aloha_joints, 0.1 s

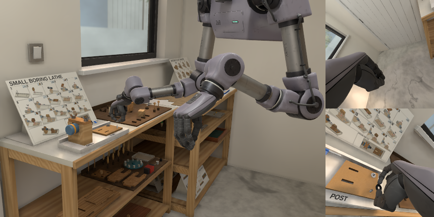R joints -4 6 87 -30 -68 72, 411 -399 58, 0 0 -100, 46 -89 0, 6, tips 15 30 109, 22 59 110, 5 45 64, -12 42 58, -28 39 52. L joints -20 10 135 0 -80 0, 345 322 213, -3 16 -99, -100 5 4, 0, tips 14 -41 124, 21 -51 125, 5 -50 125, -11 -51 122, -29 -52 109. Torso joints 787. Base. Camera 645 990 493, -31 -92 -25, -95 31 4
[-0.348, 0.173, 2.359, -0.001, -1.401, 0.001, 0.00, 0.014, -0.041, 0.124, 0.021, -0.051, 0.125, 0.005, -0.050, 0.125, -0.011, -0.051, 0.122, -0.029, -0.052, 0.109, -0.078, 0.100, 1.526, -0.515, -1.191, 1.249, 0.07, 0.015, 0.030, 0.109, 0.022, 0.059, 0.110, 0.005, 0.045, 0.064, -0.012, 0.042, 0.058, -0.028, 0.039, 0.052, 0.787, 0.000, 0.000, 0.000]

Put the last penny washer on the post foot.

[-0.348, 0.176, 2.359, 0.002, -1.401, 0.003, 0.00, 0.014, -0.043, 0.122, 0.021, -0.050, 0.124, 0.005, -0.049, 0.125, -0.011, -0.051, 0.122, -0.029, -0.052, 0.109, -0.066, 0.079, 1.479, -0.538, -1.150, 1.258, 0.00, 0.016, 0.035, 0.107, 0.022, 0.054, 0.108, 0.005, 0.045, 0.064, -0.011, 0.041, 0.058, -0.027, 0.040, 0.052, 0.787, 0.000, 0.000, 0.000]
